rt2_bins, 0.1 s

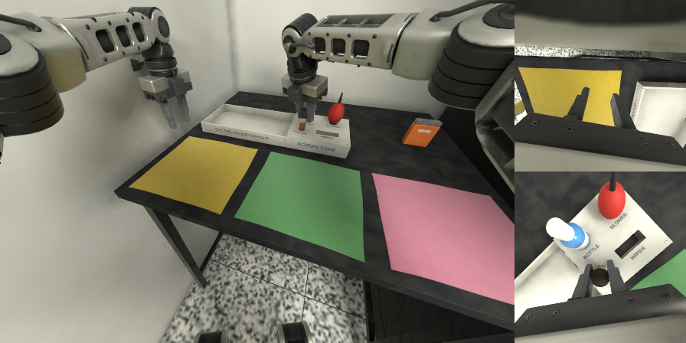R 621 -198 886, 21 -29 -93, -81 -58 0, 25. L 619 173 888, 0 0 -100, 82 -57 0, 40. Base. Head -5 42. Camera 123 -7 1122, 74 -7 -67, -9 -100 0

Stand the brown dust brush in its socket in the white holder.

0 128 128 127 128 128 128 235 128 128 128 128 128 128 163 128 128 128 128 128
